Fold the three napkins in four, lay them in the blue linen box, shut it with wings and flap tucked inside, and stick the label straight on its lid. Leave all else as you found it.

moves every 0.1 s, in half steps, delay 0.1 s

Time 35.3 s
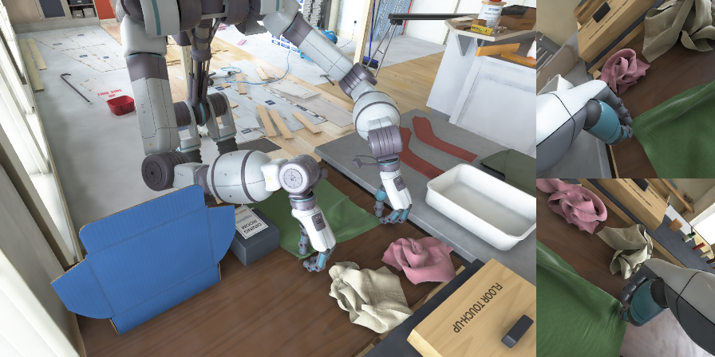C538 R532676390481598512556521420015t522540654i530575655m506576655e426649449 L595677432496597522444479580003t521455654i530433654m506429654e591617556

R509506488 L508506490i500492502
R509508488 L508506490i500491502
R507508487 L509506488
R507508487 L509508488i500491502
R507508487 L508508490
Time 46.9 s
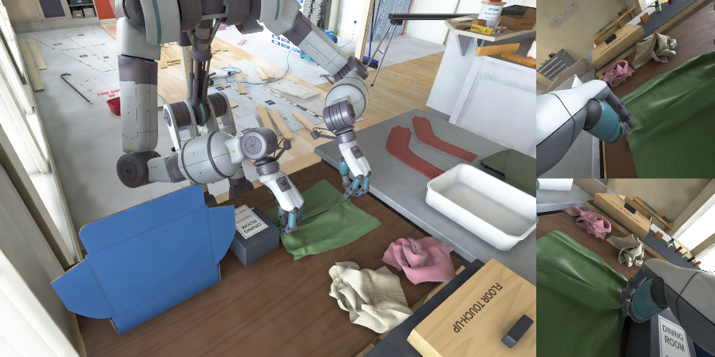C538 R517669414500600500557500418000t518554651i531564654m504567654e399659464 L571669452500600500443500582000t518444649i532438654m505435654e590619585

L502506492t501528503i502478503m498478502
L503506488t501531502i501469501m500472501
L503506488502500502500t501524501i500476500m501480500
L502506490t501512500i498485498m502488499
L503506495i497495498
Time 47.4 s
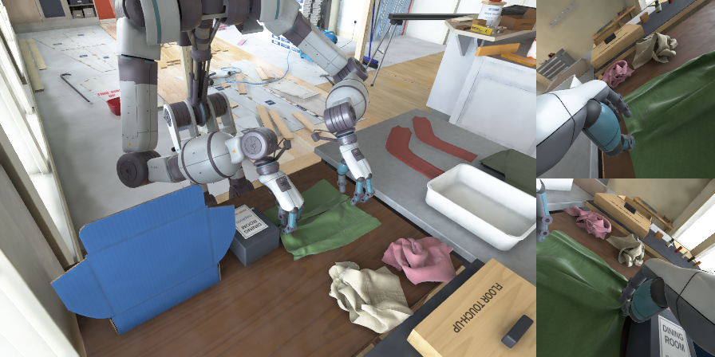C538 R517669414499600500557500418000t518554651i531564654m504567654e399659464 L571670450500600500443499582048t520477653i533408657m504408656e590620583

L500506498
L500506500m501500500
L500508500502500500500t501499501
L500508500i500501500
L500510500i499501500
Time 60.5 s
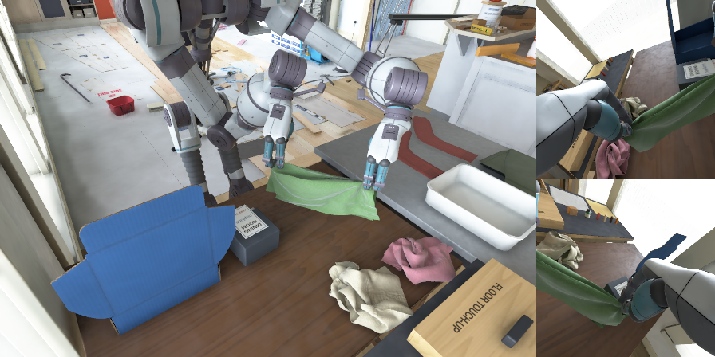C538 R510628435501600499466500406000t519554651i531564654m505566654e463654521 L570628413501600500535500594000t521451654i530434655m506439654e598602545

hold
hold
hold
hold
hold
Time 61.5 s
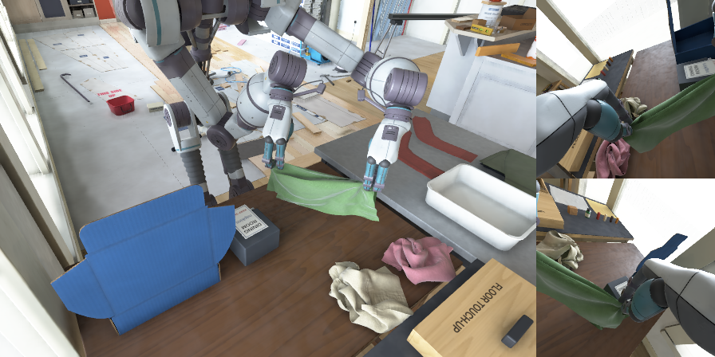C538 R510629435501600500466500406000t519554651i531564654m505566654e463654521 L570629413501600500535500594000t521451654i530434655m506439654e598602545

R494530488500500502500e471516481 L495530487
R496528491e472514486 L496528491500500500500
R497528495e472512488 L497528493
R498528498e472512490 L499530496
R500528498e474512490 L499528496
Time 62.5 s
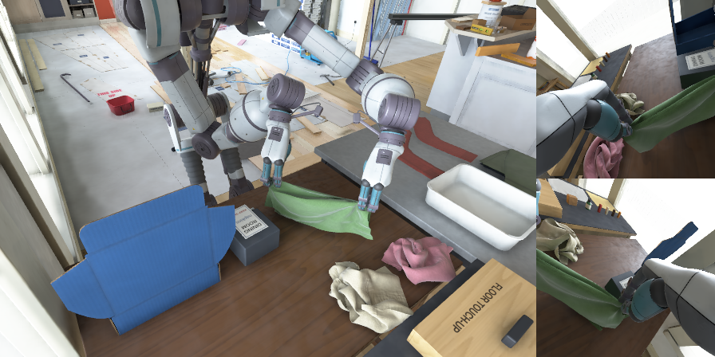C538 R509644433499600499466499406000t519554651i531564654m505566654e450661515 L569644410499600499534501594000t521451654i530434655m506439654e595609544

R508526526493500503500t507528487e467512499 L510526527493500503500
R511524533494500501500e470510504 L513524534493500503500
R513522536496500501500e474506508 L512524538493500503500
R512522538495500503500m502489494e475504511 L514524538493500503500
R514524538493500503500e477504509 L512524538491500502500
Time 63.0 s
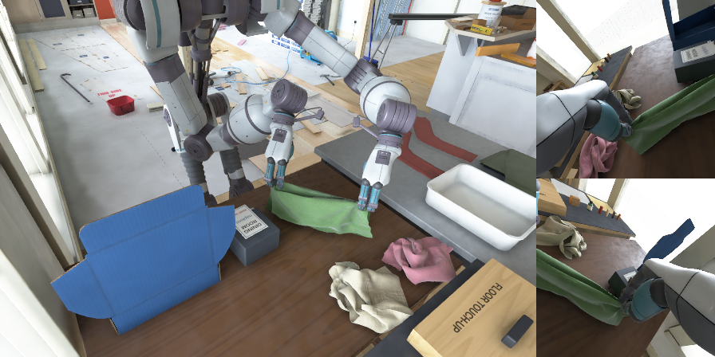C538 R512650440497600494466493406000t519554651i531564654m505566654e442664515 L572650418497600493534507594000t521451654i530434655m506439654e595612555

R513526536491500502500e476508507 L513526536491500502500
R511526533491500502500e477508503 L511524533491500504500
R511522533491500504500e479504501 L511522531491500504500
R511522533491500504500e481502502 L513524534491500504500
R513522534491500504500e483502504 L513524534491500504500
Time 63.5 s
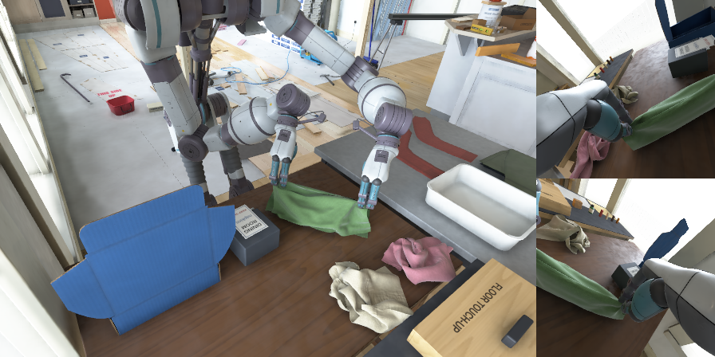C538 R515656448494599486466485407000t519554651i531564654m506566654e435665517 L575656426495599486534515593000t521451654i530434655m506439654e595614568

R513524534491500502500e484504507 L511526535491500504500
R513520534491500502500e488502508 L511522533489500504500
R511522533491500504500e488502508 L511522533489500504500
R509520531491500504500e490502508 L513520532491500504500
R509522531491500502500e492502508 L511522531491500502500
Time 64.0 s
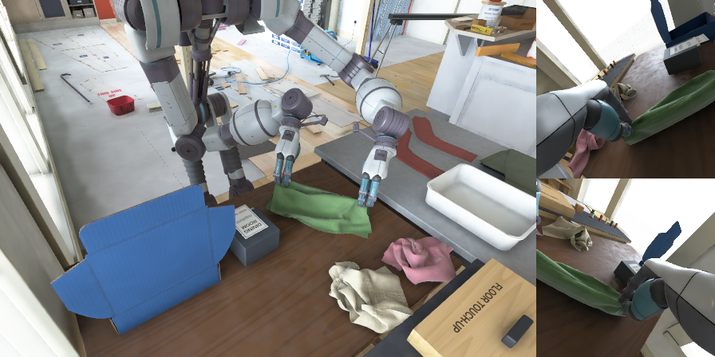C538 R518661456491597478467476409000t519554651i531564654m506566654e432666518 L578661434491597477533525591000t521451654i530434655m506439654e594615581

R509522531491500502500e492502508 L511522531491500502500
R511520531491500502500 L509518531491500504500
R512518529491500504500 L509520531491500504500
R510518529491500504500 L510522529491500504500
R510518529491500504500 L510520527491500504500
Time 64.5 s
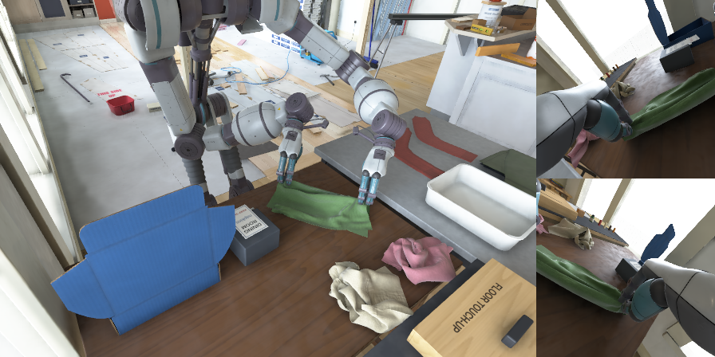C538 R520666463488595470468468411000t519554651i531564654m506566654e430666521 L580666441489595470532532589000t521451654i530434655m506439654e593615591

R508520526491500502500 L510518527491500502500e493496531
R508518526491500502500 L508518526491500502500
R508516526491500502500 L508516526491500502500
R508516526493500503500 L506520526493500505500
R509516525493500503500 L509516525493500505500
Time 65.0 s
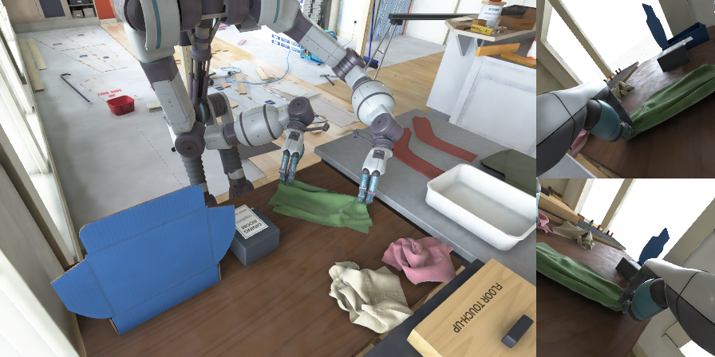C538 R522670470486592463469460414000t519553651i531564654m506566654e429666523 L583671447486592462531540586000t521451654i530434655m506439654e590615599

R509516523493500503500 L509516523493500503500
R509514523493500503500 L507516522493500503500
R505508515 L505510515
R503504507498500500500
hold
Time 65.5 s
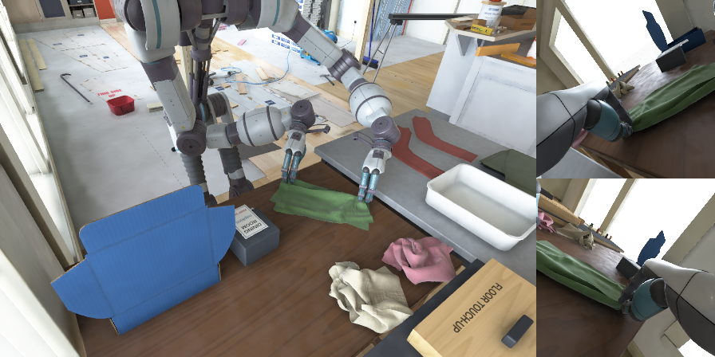C538 R524673474484590458470455416000t519553651i531564654m506566654e430665526 L584674452484589458530545584000t521451654i530434655m506439654e587618605

hold
hold
L500500500498500500500
Rt505521491i498485493m500493496 Lt501493497i500504498m500498499
Rt504502498i499501498m500504499 Lt500503499i500495500m500489501
Rt503485501i499514500m500513500 Lt500512500i500487500m500482501
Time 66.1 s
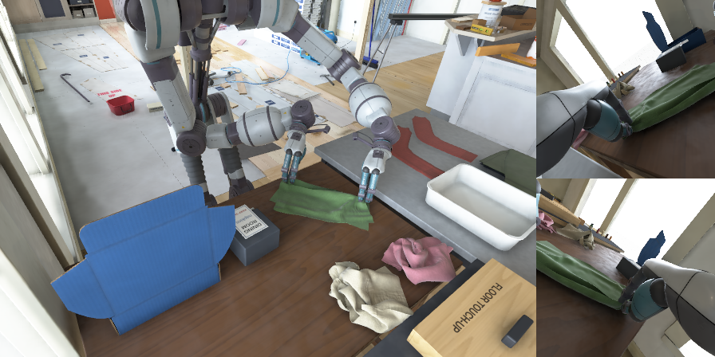C538 R524673474484590458470456416000t519553651i531564654m506566654e430665526 L584674452484589457530546584000t521451654i530434655m506439654e586618605

Rt503481503i499517501m500514501 Lt500514500i500486500m500485501
Rt503480503i499516501m500511501 Lm500490500
Rt500491501i500507501m500504500
Rt500498500i500501500
Rt500502500
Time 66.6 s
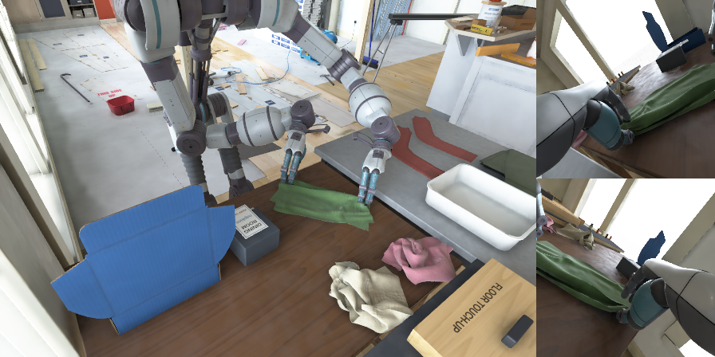C538 R524673474484590458470455416028t521534653i529583654m506581654e430665526 L584674452484589457530546584024t521464653i530420655m506420654e586618605

Ri500498500
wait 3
R501500504 L503500507
R503500513 L505500513
R508498520 L508498520
R509496525e511496525 L507496524
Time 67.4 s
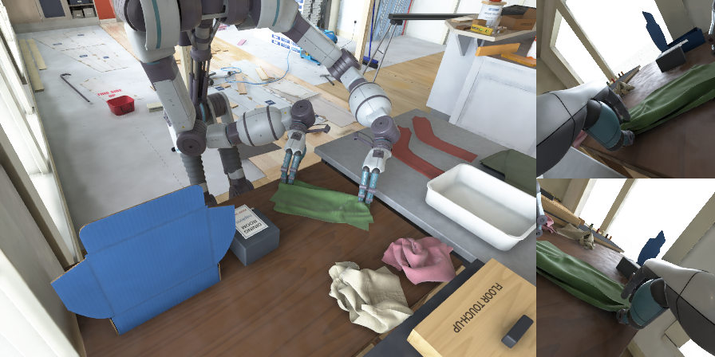C538 R525673475484590458469456416025t522535653i530580655m506581654e430665526 L585674453484589457530545584025t521465653i530419655m506419654e586618606

R508492520e511496525 L507492522
R504490517500500502500e508496520 L507490516
R504486509e508496512 L504482509
R503486505e506496510 L503478507
L501482506
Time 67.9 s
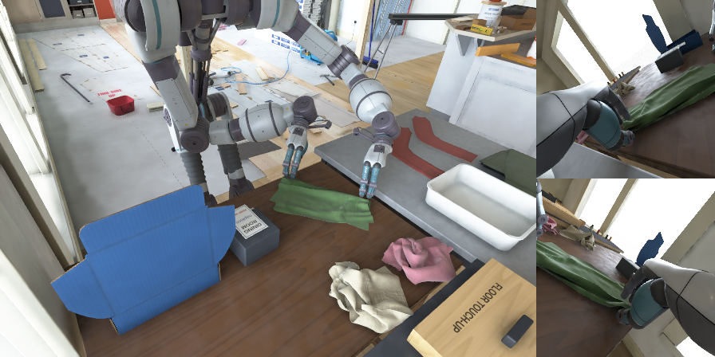C538 R526671480484589458470455416025t522535653i530580655m506581654e432664531 L586672458484589457530546584025t521465653i530419655m506419654e587615610

R500496502 L502490502
hold
hold
L500500500
R497496493500498498500t500497500i500503500m500503500 L500496500502498500500t500503500i500497500m500497500
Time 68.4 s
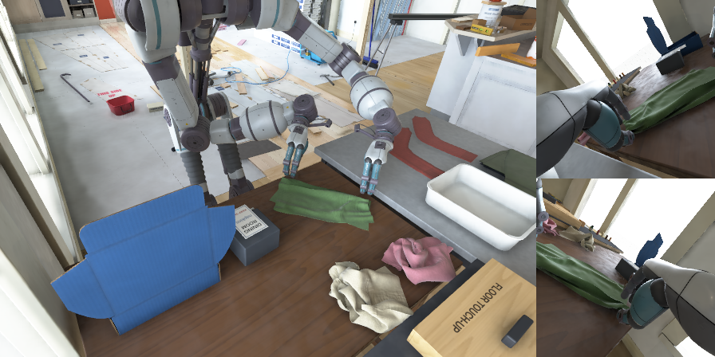C538 R526670480484589458470455416025t522535653i530580655m506581654e433664532 L587669458484589457530545584025t521465653i530419655m506419654e587613611

R492484480504492499500t500494500i500506500m500506500e489508469 L500486500506492499500t500506500i500494500m500494500
R487474466508486500500t500491500i500510500m500509500e481512447 L502474500509486498500t500509500i500491500m500491500e529450507
R484468460511484498500t500489500i500511500m500510500e478512434 L500468502509484498500t500511500i500489500m500489500e533440509
R484468460511482498500t500489500i500511500m500511500e476510435 L500468502508482500500t500511500i500489500m500489500
R485468458511482498500t500491500i500508500m500508500e476508431 L499470504510482500500t500509500i500492500m500492500
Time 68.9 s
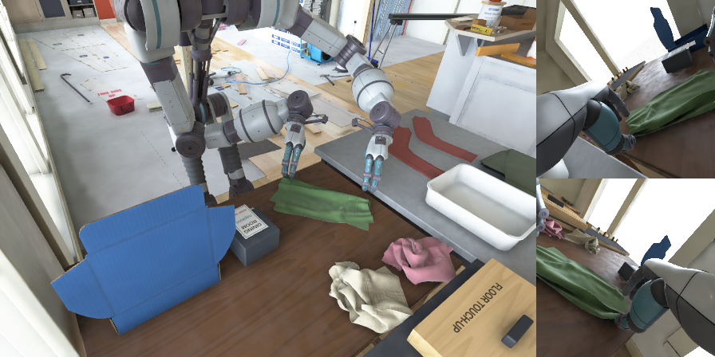C538 R524665474489592462477460411046t521525653i530592655m506591654e429666523 L587664459489591461522540589046t521475653i530408655m506408654e592605612

R485468458511480498500e479506430 L499470504513482499500
R485466456511480498500m500502500e478504432 L497470503513480499500m500498500
R486468454513478499500e479504454 L496468501513478499500
R486468452513478499500e480502487 L495470503513478499500
R488472452513478499500e482502506 L495472505513476499500
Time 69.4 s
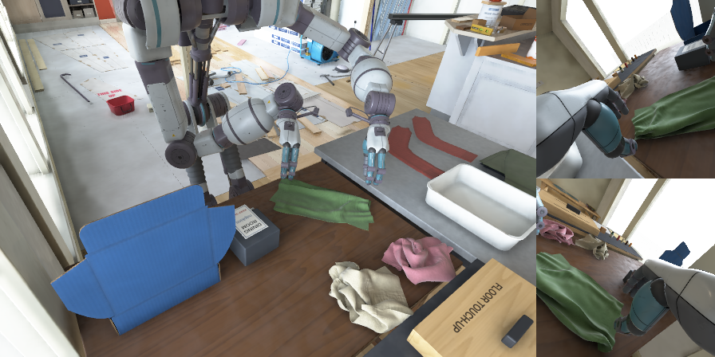C538 R521657463496595470494470405059t521518653i530598655m506598654e423667507 L587657460496595470507530595059t521482653i530403655m506402654e595599614

R490474453513476497500e483502494 L495474505513474499500
R492480451513476497500e481502473 L493480505515474497500
R493486449513474497500 L493488505517474498500
R497492448513474499500e479498448 L491490504515474499500
R498498452510472500500e474496435 L490496508510472502500
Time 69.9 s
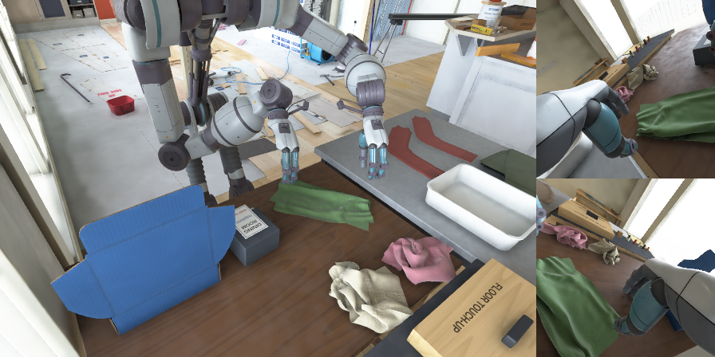C538 R519652452502598481514481403059t521518653i530598655m506598654e419668504 L585652462502598481486519597059t521482653i530402655m506402654e593604612

R502498455508470500500e474494433 L488498510507470504500
R502498455508470500500e474494443 L485500513505470505500
R504498456508470500500 L481500512505472505500
R503498458506472499500e477490446 L477500513505472505500
R505500460506472501500e470484426 L475502513507472504500
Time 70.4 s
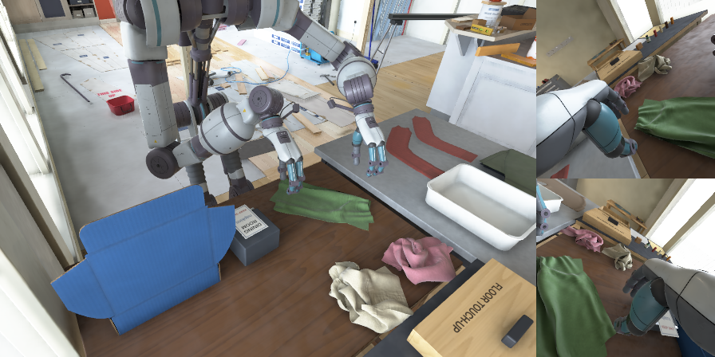C538 R519652441505599490539489409059t521518653i530598655m506598654e414666489 L582652465502599487461513591059t521482653i530402655m506402654e590611610

R505500460506474501500e468478415 L473500512507474504500
R505500460508474500500e475478429 L473500512505474503500
R506502464508476500500e482484451 L473502512505476505500
R509500469508476500500 L474500515505476505500
R510500472506478501500 L474498515505478503500
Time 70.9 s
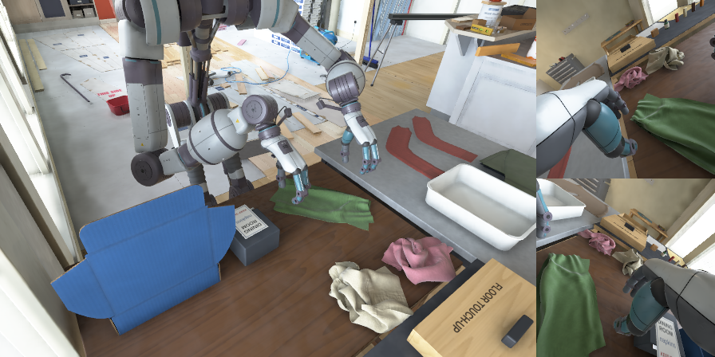C538 R521652432505600496559494419059t521518653i530598655m506598654e407662472 L575652468500600492441506581059t521482653i530402655m506402654e585619607

R509502471506478501500 L472502514505480503500
R510500472504480499500 L471500512505480503500
R510500476506480499500 L473500512505480503500
R511500478506482501500 L473500512505482503500
R511500480504484501500 L477502509503486503500
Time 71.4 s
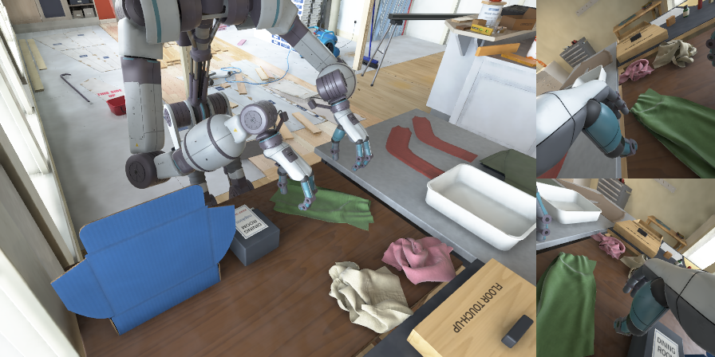C538 R523652425504600502573499431059t521518653i530598655m506598654e406659464 L568652472497600495427502569059t521482653i530402655m506402654e581626602

R507500489 L487502505
L495502503502496500500
hold
hold
R487500520500500502500 L508500481502502500500
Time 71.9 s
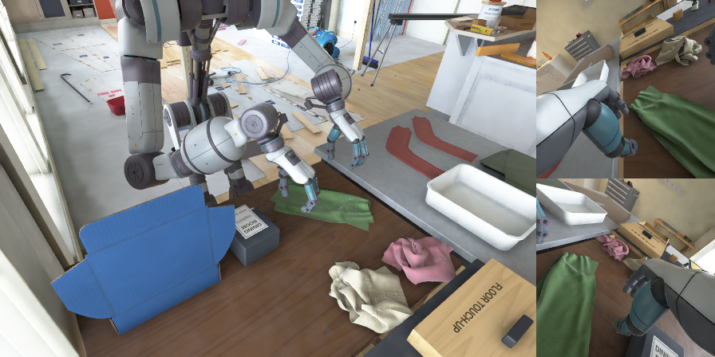C538 R524652423504600504576500435059t521518653i530598655m506598654e407657460 L566652473497600496423500564059t521482653i530402655m506402654e579629600

R475500539499500504500 L517500463504504499500e512502458
R466504552501498506500 L524500450506506499500
R463504553501498506500 L524502448506506499500
R461506557500500508500 L525506444508506500500
R460508561498500510500 L525508442508506500500
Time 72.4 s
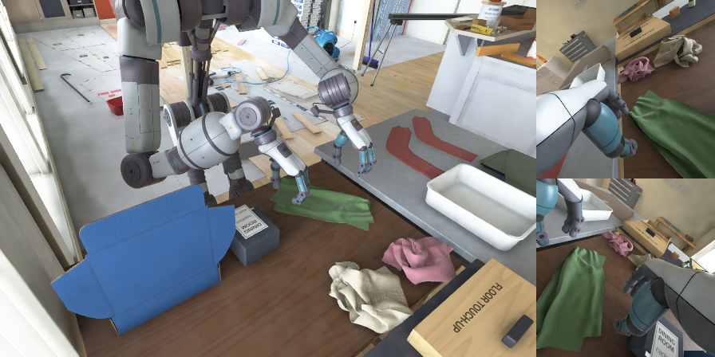C538 R517652434500600503577502436059t521518653i530598655m506598654e402659464 L570652464497600501426497567059t521482653i530402655m506402654e581630591

R459512565500500510500 L528512441508506500500
R459514565500498510500 L528516441508506500500
R459520563499498512500 L528520441511508498500
R461524557499498512500e474502517 L525522444511508498500
R468528550499500512500 L521526451511508498500
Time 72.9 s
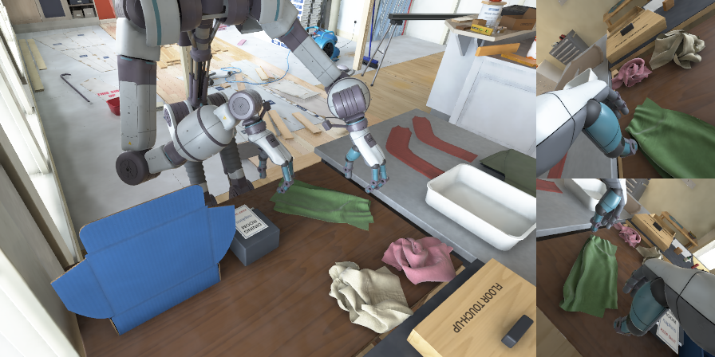C538 R507656450491600502577508436059t521518653i530598655m506598654e395661471 L577656449498599510430491571059t521482653i530402655m506402654e581631574

R472528543499500512500 L517528459510508500500e503492458
R480530534499500512500 L513530468508508500500e504494466
R486530526499498512500 L512528476508508500500
R492534517500498510500 L505534485508508500500
R496530507500498508500 L504528491506506499500
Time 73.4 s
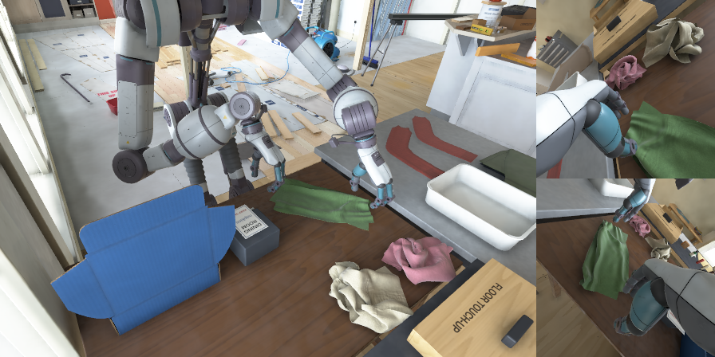C538 R501664459481598501576515437059t521518653i530598655m506598654e391662475 L581664441499598519435484575059t521482653i530402655m506402654e582631563

R497532503501500506500 L501532496504504499500
R499534504 L500534500502502498500
R500536502 L500536500
R500536500 L502536502
R500524498 L500526502
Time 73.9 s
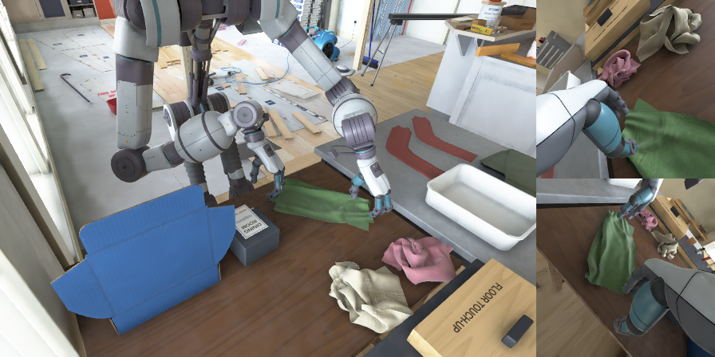C538 R500672459478597501575518437059t521518653i530598655m506598654e389662477 L581672440500597522437483576059t521482653i530402655m506402654e580632561

L500510500
hold
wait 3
R500502500 L500502500
hold
R498504500 L500504500
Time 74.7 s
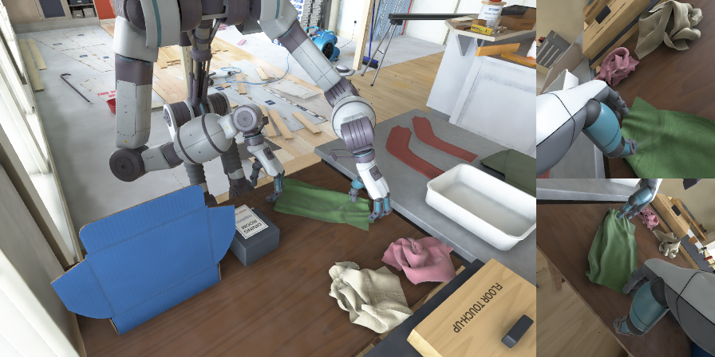C538 R500674459478598501575517437059t521518653i530598655m506598654e387662478 L581674440500598522437483576059t521482653i530402655m506402654e579633562

hold
R498504500 L500504502
hold
R500504502 L500504502
hold
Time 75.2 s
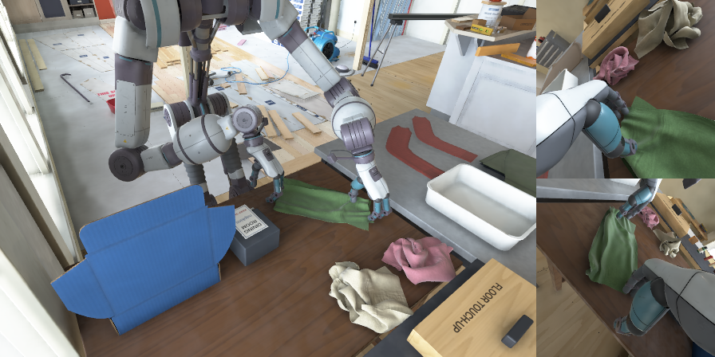C538 R500675459478598501575517437059t521518653i530598655m506598654e386662478 L581675440500598522437483576059t521482653i530402655m506402654e579633562

hold
Li499499500
hold
Ri501500500
R500502498
R499502496 L500502498
R497502493 L499502494
R498502491i500501500 L496504489
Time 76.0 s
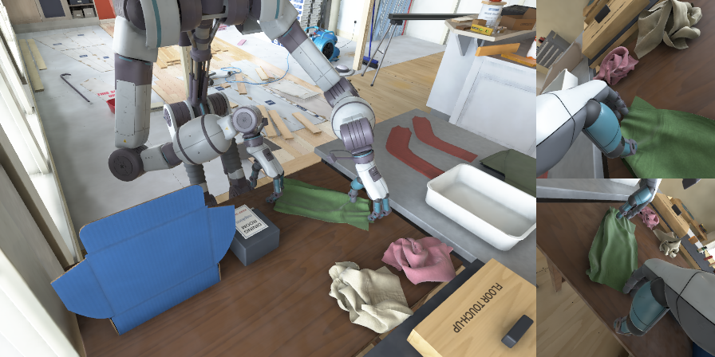C538 R500675459478598501575517437059t521518653i530597654m506598654e386662478 L581675440500598522437483576059t521482653i529402655m506402654e579633562

R497502487 L495504487
R497502485 L493504484i501498500
R496502483 L494504482
R496502483 L492504480
R496502481i499502501 L492506480
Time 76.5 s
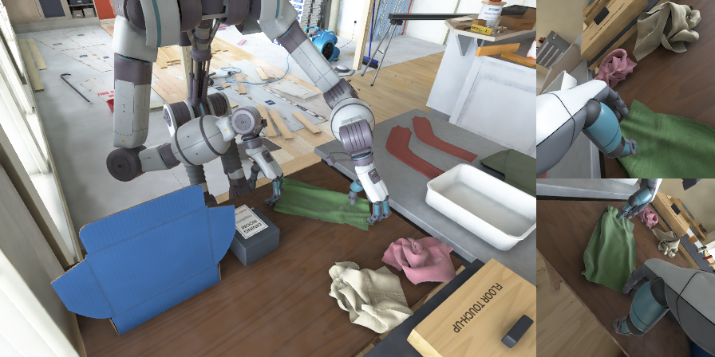C538 R499675456478598501575517437059t521518653i530597654m506598654e385661477 L580675437500598522437483576059t521482653i529404654m506402654e578634559

R496502481 L493506478
R494502480i499503501 L493506478i502496501
R494502480 L493506478
R496502481i500503500 L492506480i502495501
R498502483 L494508482
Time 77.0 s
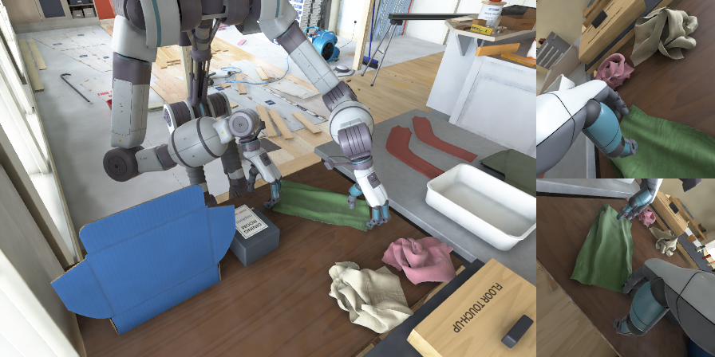C538 R498675452478598501576517437060t521518653i530598655m506598654e384660475 L578675432500598522437483576059t521482653i530404654m506402654e576634554

R497504487i500502499 L495506485i501494500
R496502489 L495506487
R498502489 L496506489i501494500
Li501494501
Ri500499500 L499504496
